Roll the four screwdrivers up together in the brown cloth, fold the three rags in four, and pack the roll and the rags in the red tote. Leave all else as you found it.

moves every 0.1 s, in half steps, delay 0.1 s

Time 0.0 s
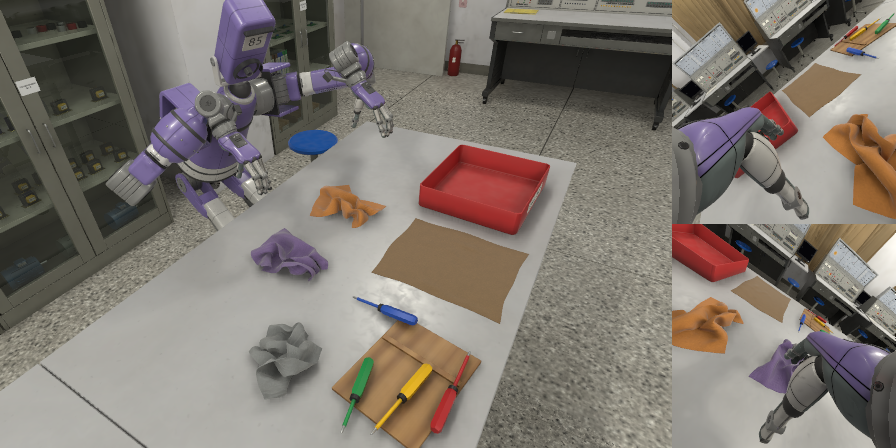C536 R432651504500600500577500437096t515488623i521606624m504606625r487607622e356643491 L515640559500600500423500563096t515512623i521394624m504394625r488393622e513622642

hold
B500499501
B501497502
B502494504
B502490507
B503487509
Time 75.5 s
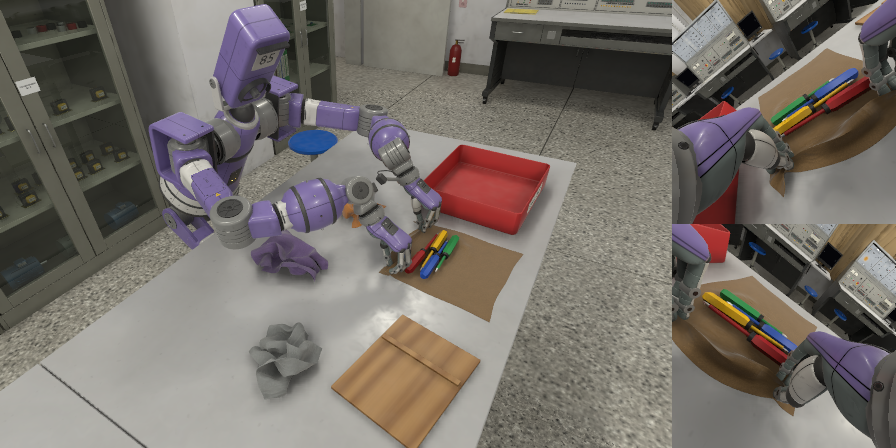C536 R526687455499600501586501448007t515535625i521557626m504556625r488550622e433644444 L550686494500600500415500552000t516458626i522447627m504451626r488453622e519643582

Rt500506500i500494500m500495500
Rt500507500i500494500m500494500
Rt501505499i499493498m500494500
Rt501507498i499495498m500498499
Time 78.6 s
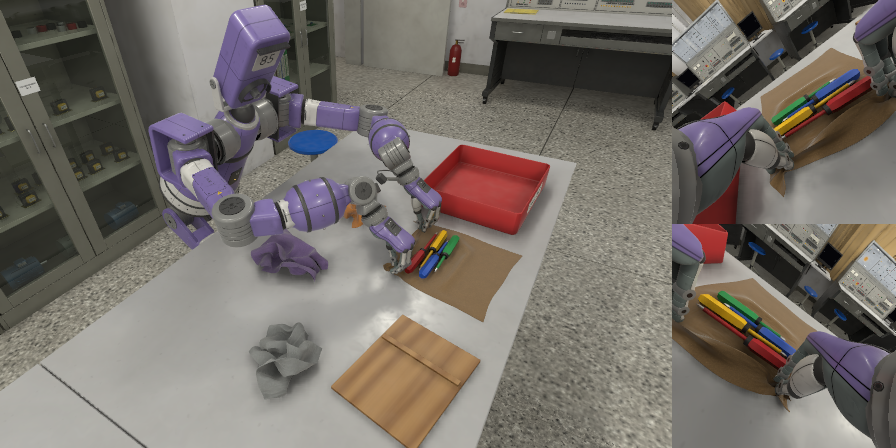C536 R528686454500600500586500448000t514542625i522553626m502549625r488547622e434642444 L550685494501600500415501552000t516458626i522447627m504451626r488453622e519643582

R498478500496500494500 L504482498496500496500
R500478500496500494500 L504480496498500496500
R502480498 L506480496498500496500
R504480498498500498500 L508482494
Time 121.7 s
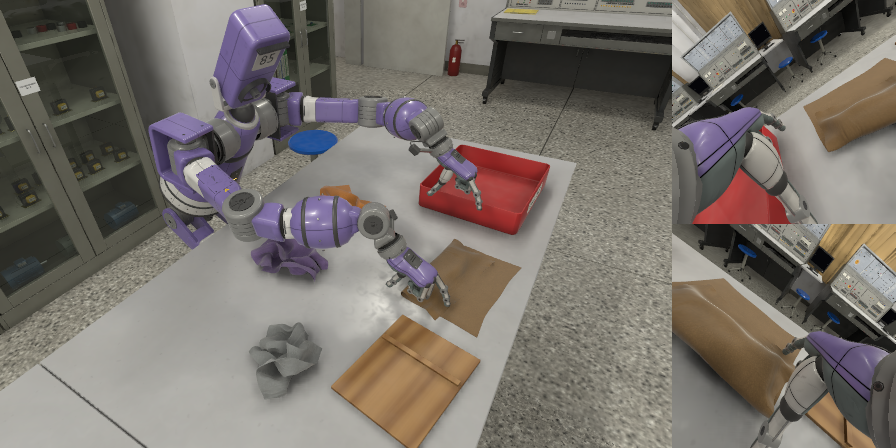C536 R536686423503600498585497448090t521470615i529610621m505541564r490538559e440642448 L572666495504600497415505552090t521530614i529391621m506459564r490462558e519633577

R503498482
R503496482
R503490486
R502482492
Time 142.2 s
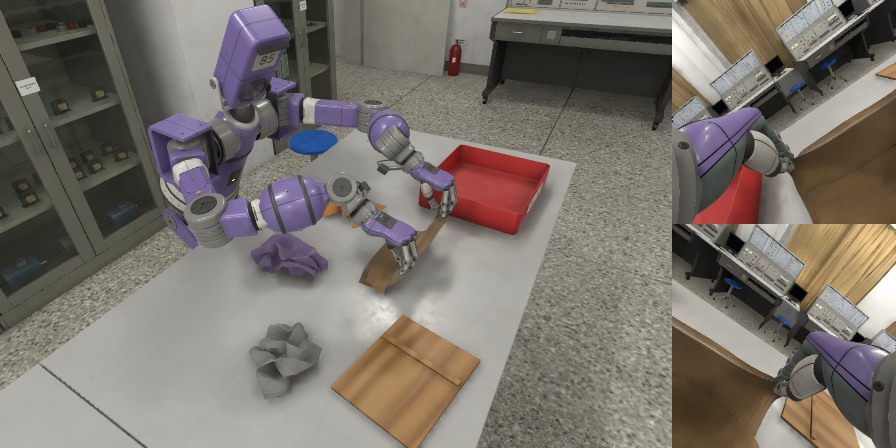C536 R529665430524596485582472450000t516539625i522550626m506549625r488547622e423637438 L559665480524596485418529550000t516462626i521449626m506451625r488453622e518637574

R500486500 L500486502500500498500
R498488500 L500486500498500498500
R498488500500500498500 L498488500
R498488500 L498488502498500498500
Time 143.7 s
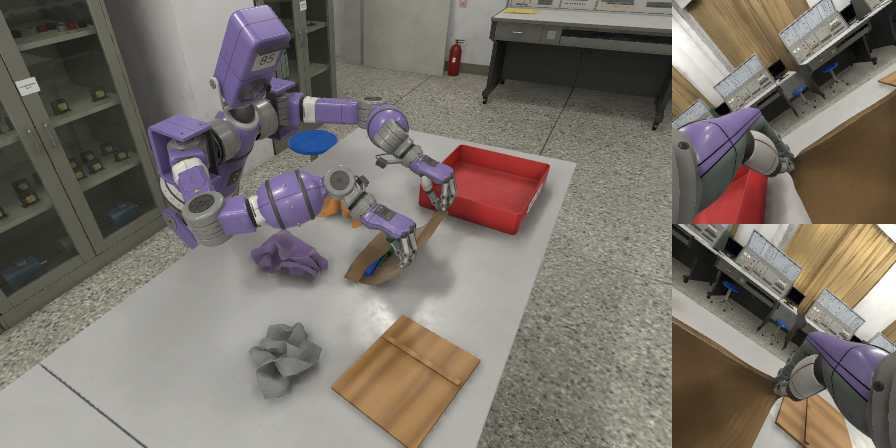C536 R529660430526595484581469451000t516539625i522550626m506549625r488547622e422636437 L558660480526595484419531550000t516462626i521449626m506451625r488453622e519634575

R482492509500500498500 L481492511500500498500
R475486515 L475486517498500496500
R471486517498500498500e476492491 L471486519
R471484519498500496500e474490491 L471486519498500498500
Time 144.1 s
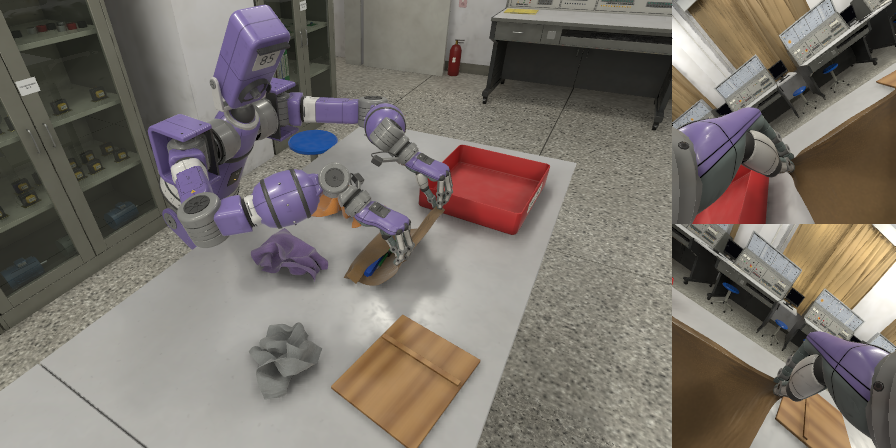C536 R525658433527595484581468451000t516539625i522550626m506549625r488547622e418635436 L555658483528594483419533549000t516462626i521449626m506451625r488453622e519634579

R469488518e474494491 L469486518498500498500
R467490518498500498500e474498491 L469490518
R467492518498500498500e472498491 L469492520500500498500
R469494518498500498500 L467494518498500496500
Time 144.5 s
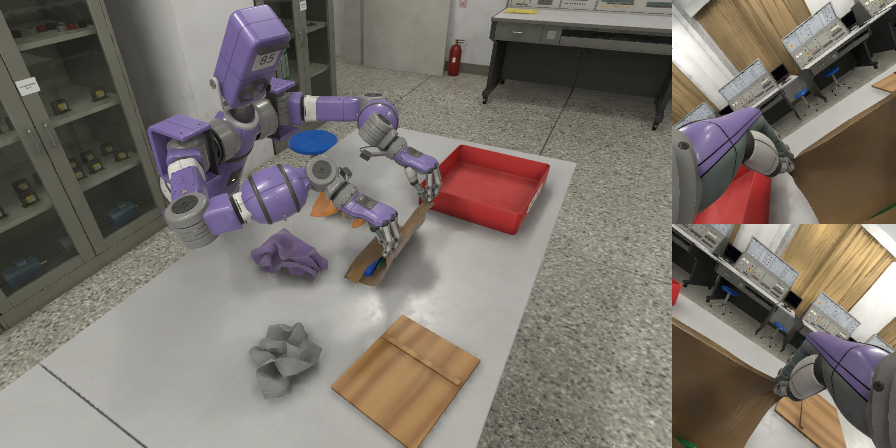C536 R518656436530594482580465451000t516539625i522550626m506549625r488547622e413635434 L548656487529594482420534549000t516462626i521449626m506451625r488453622e520633583

R467496520498500498500 L467496520
R467498520498500498500 L467498520498500498500
R467498520498500496500 L467498520e501494518
R467502518 L469504520500500498500
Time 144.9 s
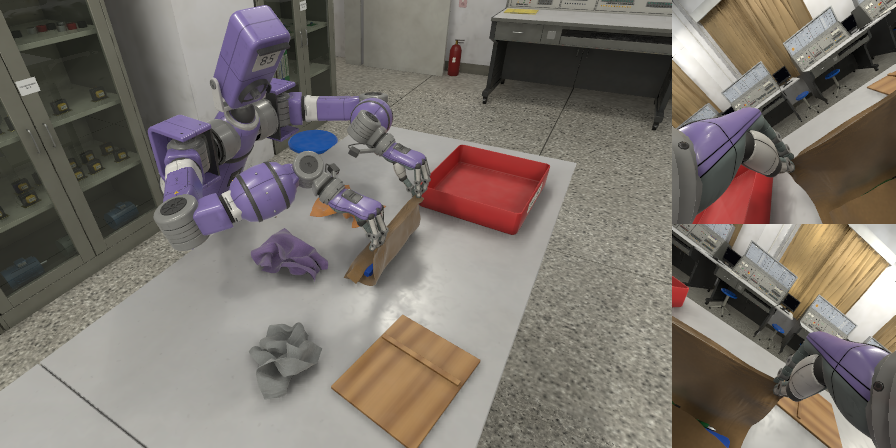C536 R512655441532593481579463452000t516539625i522550626m506549625r488547622e407635432 L541655491532593480421537548000t516462626i521449626m506451625r488453622e520633587

R469508518498500498500 L469508518498500498500
R469512518 L469512518498500498500
R469512518498500498500 L469512518498500498500
R469512518 L469514518500500498500
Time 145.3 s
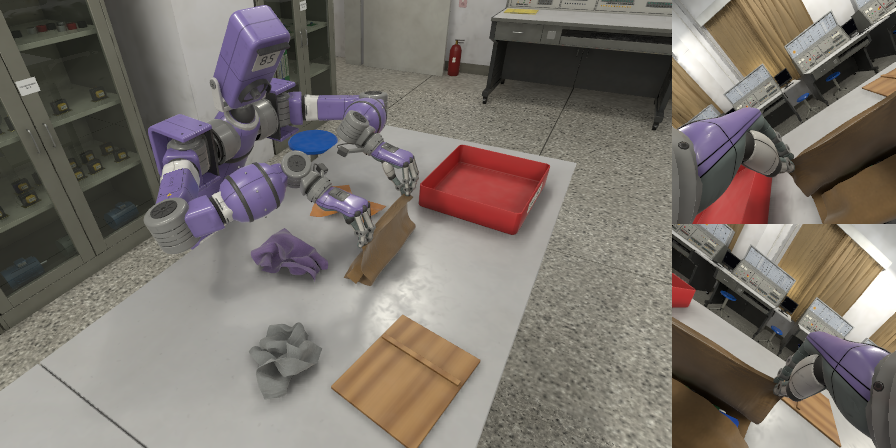C536 R506657444533592479579461452000t516539625i522550626m506549625r488547622e404636432 L536656494533592479421539548000t516462626i521449626m506451625r488453622e520634589

R471514519500500498500 L469514518500500496500
R471518519500500498500 L471518519
R471520517498500496500 L473520519498500498500e499506512
R473524517 L473522517498500498500
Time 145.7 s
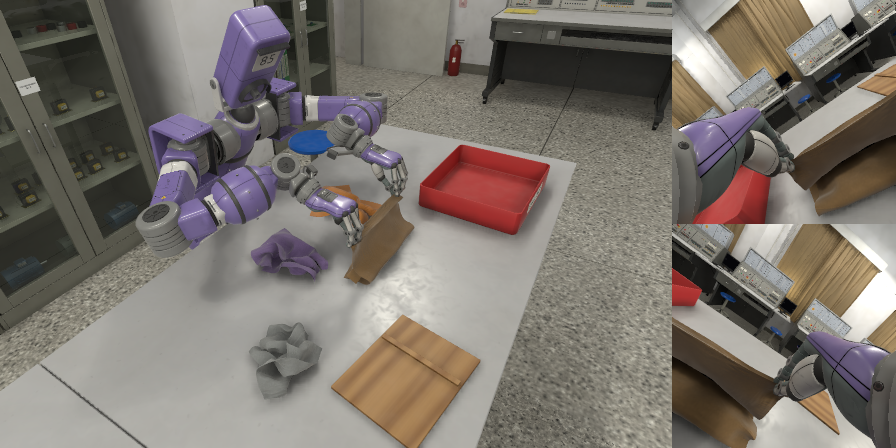C536 R499660448535591479578459452000t516539625i522550626m506549625r488547622e398638431 L529660498535591479422541548000t516462626i521449626m506451625r488453622e520637591

R475524517498500498500 L473524515
R475526515498500498500e480504499 L475528515500500498500
R475526513498500498500 L477526515498500498500
R477528513498500498500 L477528515498500498500
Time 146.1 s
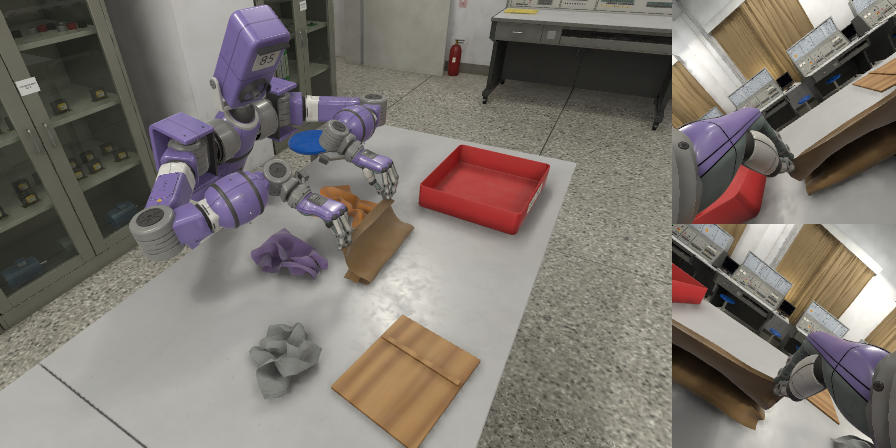C536 R494664451537590477577457453000t516539625i522550626m506549625r488547622e395640431 L524664501537590478423543547000t516462626i521449626m506451625r488453622e520639592

R481532511498500498500 L481530511498500498500
R483534511 L484532509498500496500
R484534509498500498500 L484534509
R486530509498500496500 L486530509498500498500
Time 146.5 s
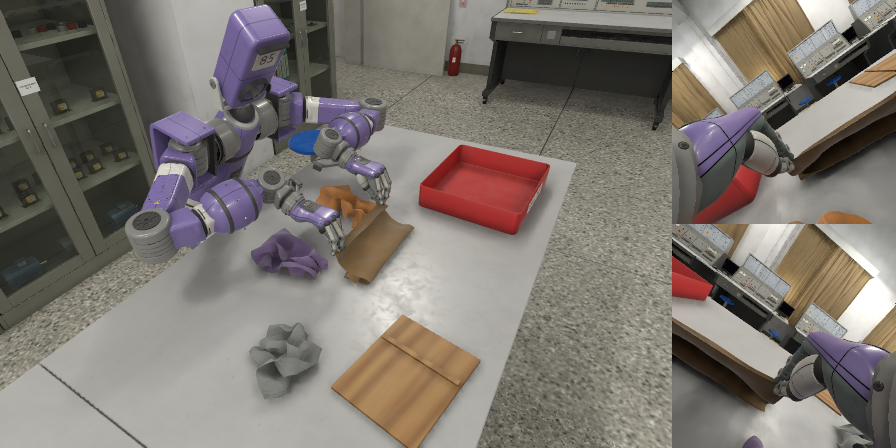C536 R490671454538589476576455454000t516539625i522550626m506549625r488547622e391643431 L520671504539589476424546546000t516462626i521449626m506451625r488453622e519644593

R490524507 L490524507498500498500e498510502
R494514504 L494514506
L498504502
hold
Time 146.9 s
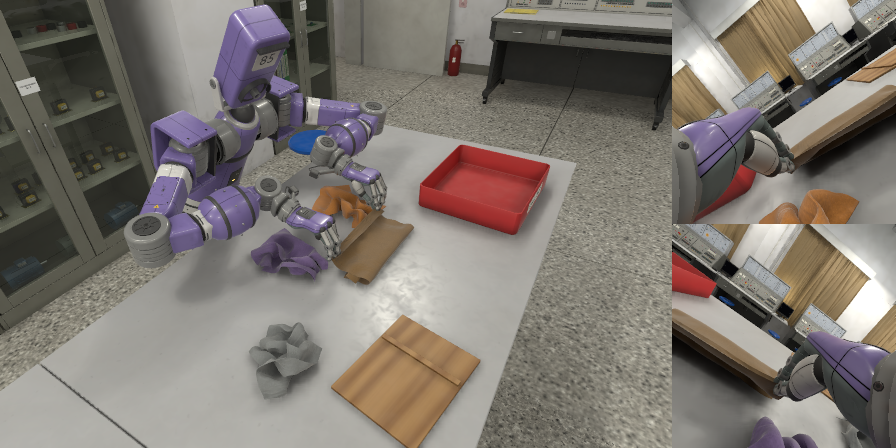C536 R488675455540588476575453454000t516539625i522550626m506549625r488547622e390645432 L518675505540588475425547546000t516462626i521449626m506451625r488453622e519646594

hold
R498506500498500498500 L500508500500500498500
R498514502 L498516500
R498520502498500498500 L498520502498500498500
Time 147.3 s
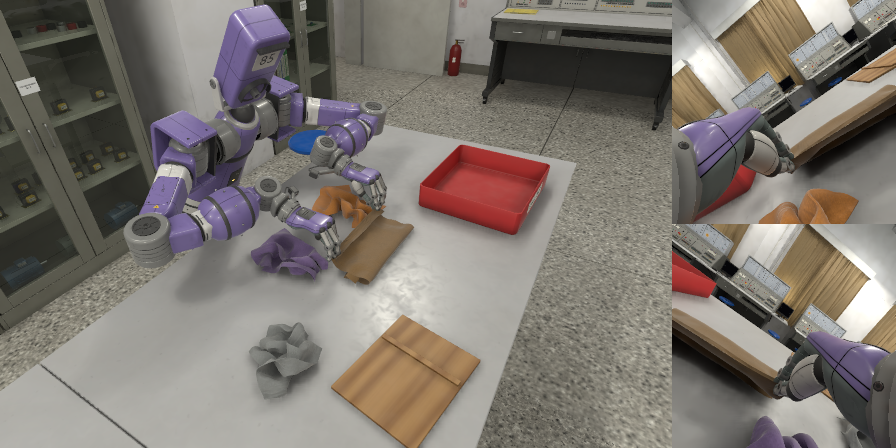C536 R488676455540588475575453454000t516539625i522550626m506549625r488547622e389645432 L518676505540588475425547546000t516462626i521449626m506451625r488453622e519646594

R498518502498500498500 L498518502498500496500
R498518502498500496500 L498518502
R498516502 L496516502498500498500
R498512500 L498510502
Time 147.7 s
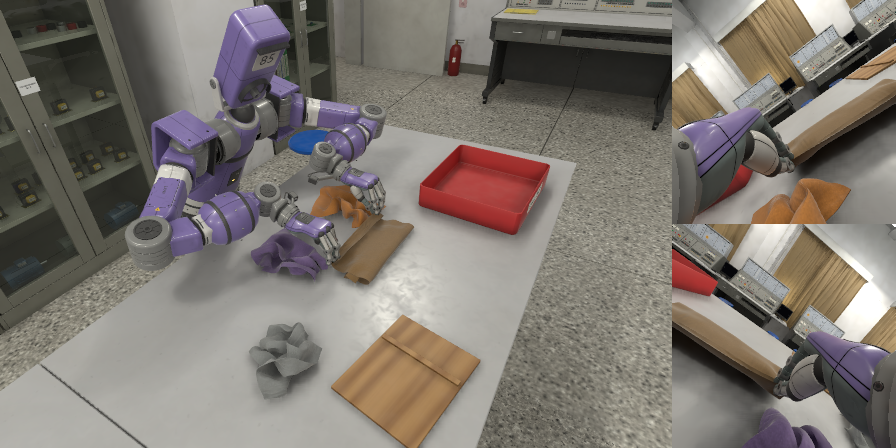C536 R487679455542587474574451455000t516539625i522550626m506549625r488547622e389648432 L517680505542587474426549546000t516462626i521449626m506451625r488453622e518649594

hold
hold
hold
Rt503532485i497484493m499496497r499505502 Lt503467484i498518492m498505496r499495501
Rt500502500i499511503m498519504r498522505 Lt500497499i500491502m498483503r498478505
